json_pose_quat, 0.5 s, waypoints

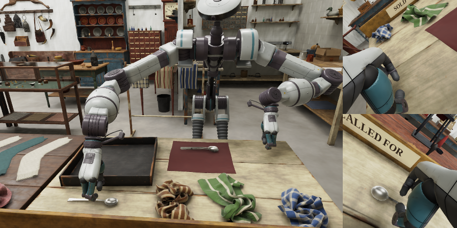R 939 -459 832, -1 0 -100, 100 1 -1, 9, tips 24 36 133, 26 78 135, 8 54 92. L 529 243 835, 0 1 -100, -100 0 0, 13, tips 24 -35 134, 26 -82 135, 8 -54 93. Base. Camera 1575 -107 1402, -93 -11 -36, -11 99 -2
{"right": {"position": [0.939, -0.459, 0.832], "rotation": [0.004, -0.704, -0.710, 0.004], "gripper": 0.009, "thumb": [0.024, 0.036, 0.133], "index": [0.026, 0.078, 0.135], "middle": [0.008, 0.054, 0.092]}, "left": {"position": [0.529, 0.243, 0.835], "rotation": [0.004, -0.707, 0.707, 0.001], "gripper": 0.013, "thumb": [0.024, -0.035, 0.134], "index": [0.026, -0.082, 0.135], "middle": [0.008, -0.054, 0.093]}, "base": [0.000, 0.000, 0.000]}

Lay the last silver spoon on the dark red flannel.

{"right": {"position": [0.939, -0.460, 0.794], "rotation": [0.003, -0.704, -0.710, 0.003], "thumb": [0.024, 0.037, 0.134], "index": [0.026, 0.079, 0.135], "middle": [0.008, 0.054, 0.093]}, "left": {"position": [0.529, 0.243, 0.834], "index": [0.026, -0.081, 0.135], "middle": [0.008, -0.054, 0.092]}}
